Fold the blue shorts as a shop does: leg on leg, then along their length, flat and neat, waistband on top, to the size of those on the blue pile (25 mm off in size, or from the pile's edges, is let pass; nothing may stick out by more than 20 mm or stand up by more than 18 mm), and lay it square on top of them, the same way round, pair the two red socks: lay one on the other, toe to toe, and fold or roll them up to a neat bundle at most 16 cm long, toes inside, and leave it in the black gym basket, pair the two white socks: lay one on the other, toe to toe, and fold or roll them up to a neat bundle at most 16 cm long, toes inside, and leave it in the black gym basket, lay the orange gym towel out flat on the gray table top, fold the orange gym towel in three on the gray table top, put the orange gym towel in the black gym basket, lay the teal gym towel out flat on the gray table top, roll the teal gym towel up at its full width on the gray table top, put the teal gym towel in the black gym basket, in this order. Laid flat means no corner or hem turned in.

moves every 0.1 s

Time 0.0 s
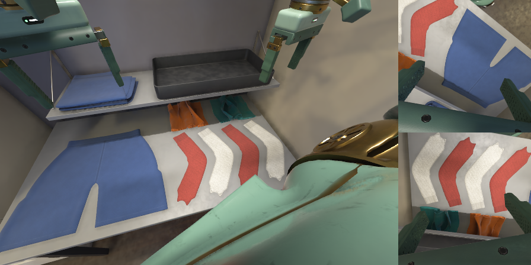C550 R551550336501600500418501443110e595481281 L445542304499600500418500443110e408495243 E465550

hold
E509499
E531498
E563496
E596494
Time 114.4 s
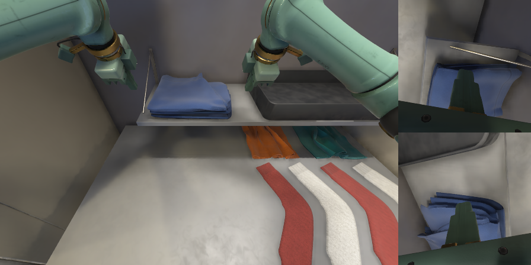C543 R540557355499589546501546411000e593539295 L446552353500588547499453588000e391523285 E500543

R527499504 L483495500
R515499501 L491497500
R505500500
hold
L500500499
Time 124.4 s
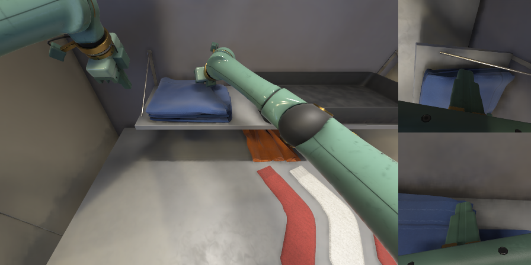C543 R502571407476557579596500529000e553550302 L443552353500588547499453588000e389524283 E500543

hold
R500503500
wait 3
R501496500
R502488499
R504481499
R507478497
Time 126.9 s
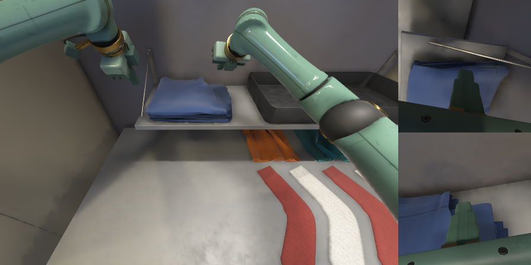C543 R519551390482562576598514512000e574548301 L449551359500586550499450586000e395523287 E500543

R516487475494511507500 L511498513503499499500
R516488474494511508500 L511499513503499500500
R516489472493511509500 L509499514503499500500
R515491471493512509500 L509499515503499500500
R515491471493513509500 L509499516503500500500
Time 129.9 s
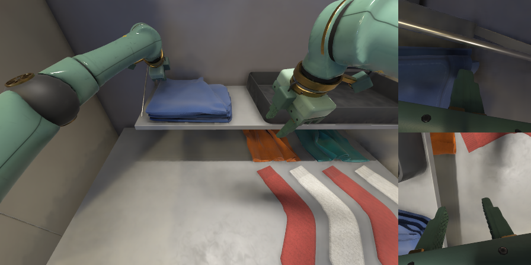C543 R548564317499597526518526405050e614529278 L460566403500577564494436577000e430536302 E500543

L500504500
L500509499
L499511499
L500510500
L500509500
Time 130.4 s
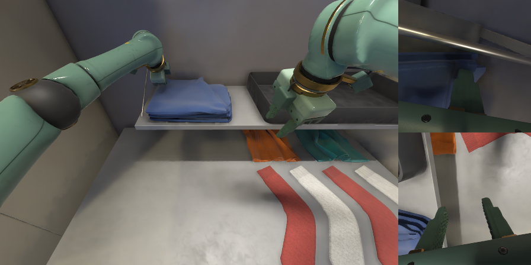C543 R548564317499597526518526405050e614529278 L460570403500576565494436576000e429538303 E500543

L500506499
L500505500
L500504500
hold
L500503500
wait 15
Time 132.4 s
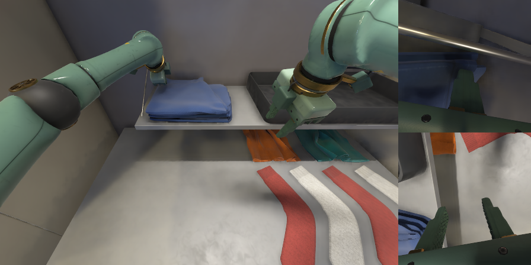C543 R548564317499597526518526405050e614529279 L460570403500576565494435576000e429538302 E500543

L500495499
L500487498
L500482497
L500481495499500500500
L501482490
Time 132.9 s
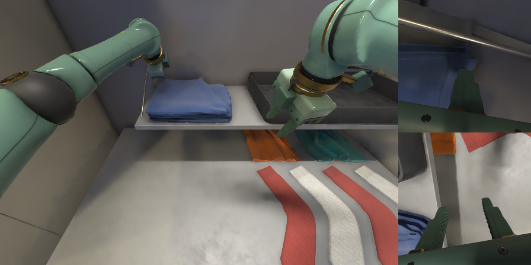C543 R548564317499597526518526405050e614529278 L460563401500577564494436577000e429535302 E500543

L502484484498500500500
L503484477497500500500
L505484470497500500500
L507486464497500500500
L507488460496501501500e476488491
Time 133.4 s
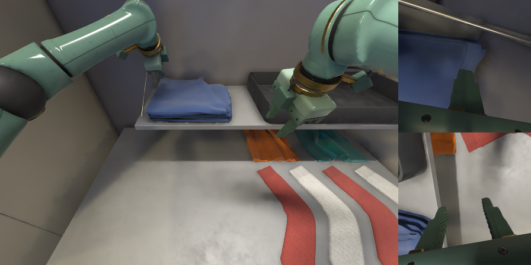C543 R548564317499597526518526405050e614529278 L463555385500580561495440579000e419531300 E500543

L507492458496501501500
L507495458496500500510
L507497460495499499509
L506499461494498499515
L506501461493497499500
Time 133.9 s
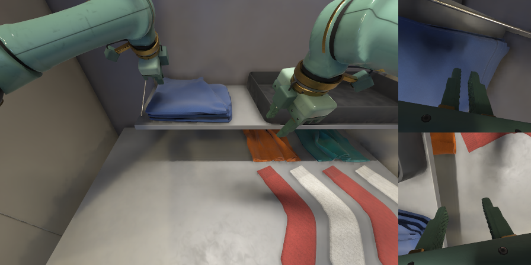C543 R548564317499597526518526405050e614528278 L466552364499584555493446584017e409525295 E500543

L507502461493497498514
L507501463494497498500
L506502463494497499507
L506503464494497499500
L505503466494497499507
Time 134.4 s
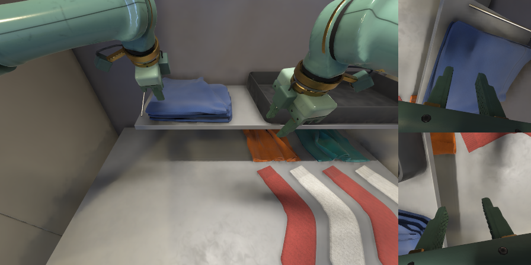C543 R548564317499597526518526405050e614528278 L470554344499589546487454588040e405519292 E500543

L505503468494498498500
L505503470495498498505
L505505472495498499500
L505505474496498499505
L504504477496498499500
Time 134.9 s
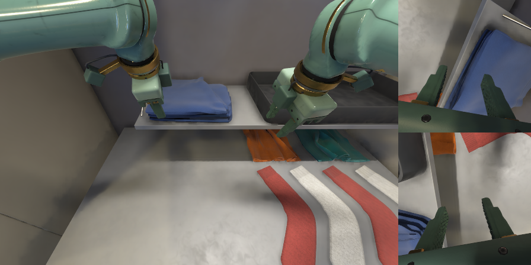C543 R548564317499597526518526405050e614528278 L472556329500592539482461591050e403515289 E500543

L503503481
L502502489498499500500
hold
hold
hold
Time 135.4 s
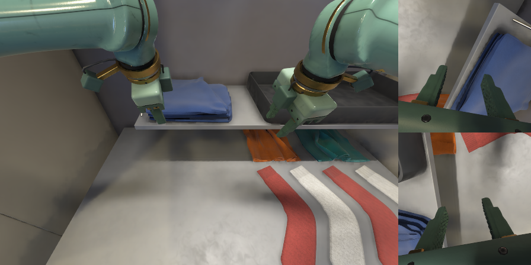C543 R548564317499597526518526405050e614528278 L473557325499593537481464591050e403513288 E500543

hold
B498497500
B495491500
L501499498 B491484501
B488478501
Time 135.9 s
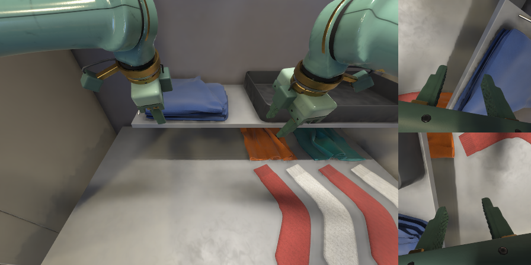C543 R548564317499597526518525405050e613528279 L473557325500593537481464591050e402513289 E500543

B485473501
B482469501
B480465501
B479462501
B477459501
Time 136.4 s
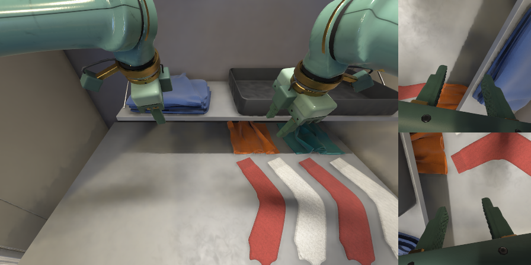C543 R548564317499597526518526405050e612528279 L473557325500593537481464591050e401513289 E500543

B476459502
B477459502
B478460501
B479463501
B480466501
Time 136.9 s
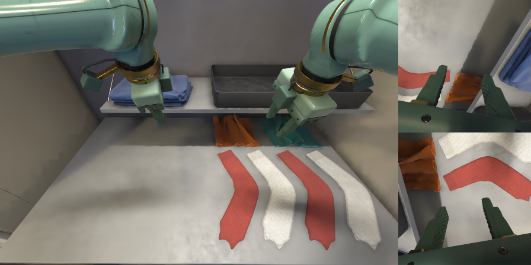C543 R548564317499597526518526405050e612528279 L473557325499593537481464591050e401513289 E500543

B483470501
B486476501
B489481501
B493487500
B496494500
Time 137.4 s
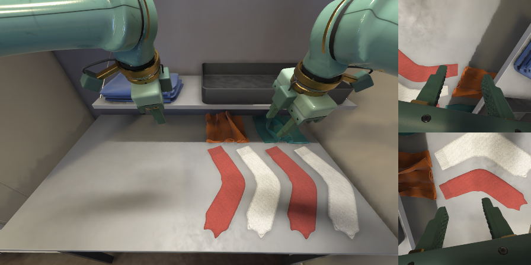C543 R548564317499597526518526405050e613528279 L473557325499593537481464591050e402513289 E500543

hold
hold
hold
hold
hold
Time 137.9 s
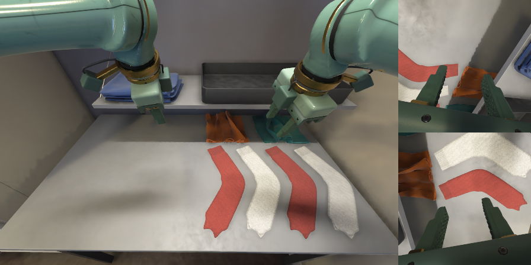C543 R548564317499597526518526405050e614528278 L473557325499593537481464591050e403513288 E500543

hold
hold
E490500
E466501
E434503
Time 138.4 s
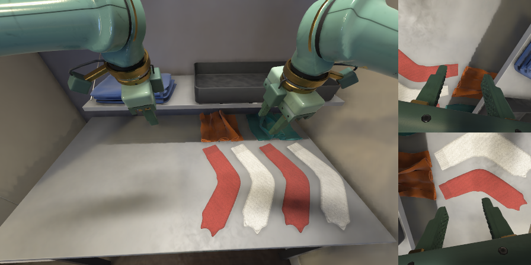C543 R541564321497597526526526407050e609528287 L465557323496593537474464589050e398513280 E495543

E401504
E376505
E361506
E359506
E370506
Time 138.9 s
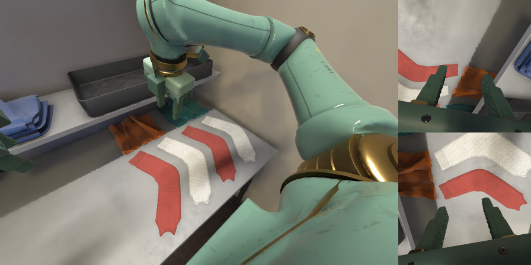C545 R470563326481597518579526444050e544528344 L411556279474593526423464552050e386512204 E456545

E394505
E426504
hold
hold
hold
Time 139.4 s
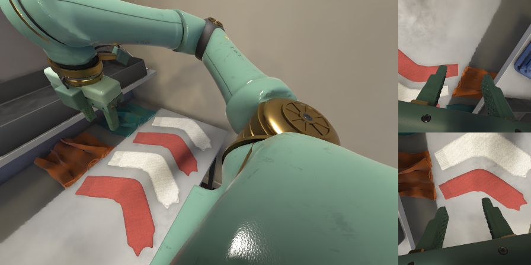C546 R439563312477597511593526473050e504527353 L398556249467593516410464525050e399512170 E437546

hold
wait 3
B500500498
B500501492
B500502483
B500503473
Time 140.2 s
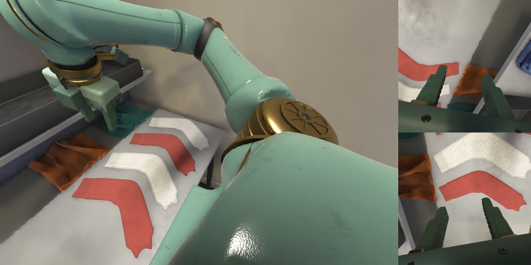C546 R439563312477597511593526473050e504527353 L398556248467593516410464525050e399512170 E437546

B500505464
B500506456
B501507447
B501508441
B501509434
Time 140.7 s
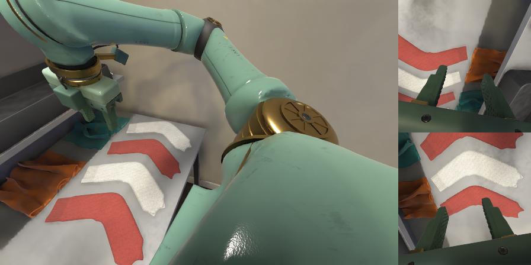C546 R439563312477597511593526473050e504527353 L398556248467593516410464525050e399512169 E437546

B501509430
B501510426
B501511423
B501511421
B501510421
